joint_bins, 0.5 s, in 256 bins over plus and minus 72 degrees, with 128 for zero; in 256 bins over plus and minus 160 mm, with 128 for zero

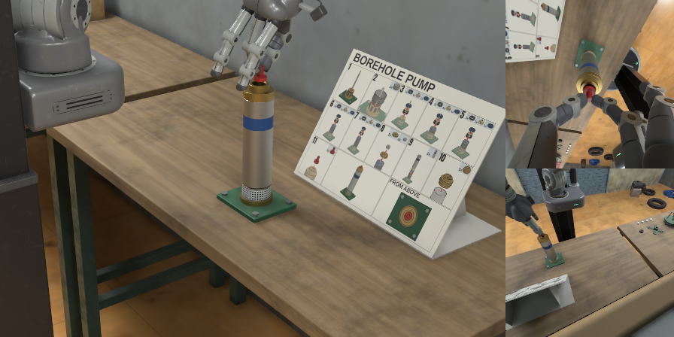R joints -34 46 -90 120 17 98 56, 394 -184 305, -9 20 -98, -96 -29 3, 5, tips 0 -16 175, 30 95 176, 0 12 178, -30 95 176. Torso joints 794. Base. Camera -523 -1358 806, 55 71 -44, 80 -60 2

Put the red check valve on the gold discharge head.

130 130 131 129 132 126 128 0 128 128 128 128 128 128 128 128 128 128 128 128 128 128 128 128
